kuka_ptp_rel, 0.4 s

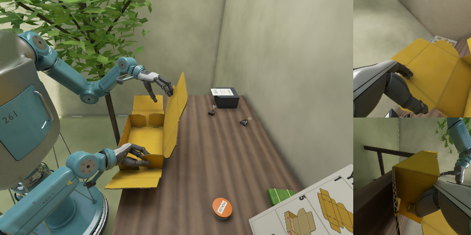R joints 44 34 -59 109 23 -36 -42, 551 -49 40, 82 3 -57, -3 100 1, 0, tips 11 39 124, 17 51 125, 3 52 126. L joints 30 19 0 113 48 -62 -18, 595 199 171, 50 -30 -81, -70 41 -59, 82, tips 15 2 125, 21 -96 125, 5 -95 125. Torso joints 245. Base. Camera 662 -465 562, 0 80 -60, 100 1 1

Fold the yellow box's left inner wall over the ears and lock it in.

R: PTP_REL {A1 0.04, A2 0.02, A3 -0.03, A4 -0.08, A5 0.08, A6 0.08, A7 -0.02}
R: GRIP(0.3)
L: PTP_REL {A1 -9.13, A2 4.67, A3 6.89, A4 11.38, A5 4.63, A6 -2.80, A7 2.72}
L: GRIP(83.4)
L: SET_middle({middle_x -0.9, middle_y -0.4, middle_z -0.1})
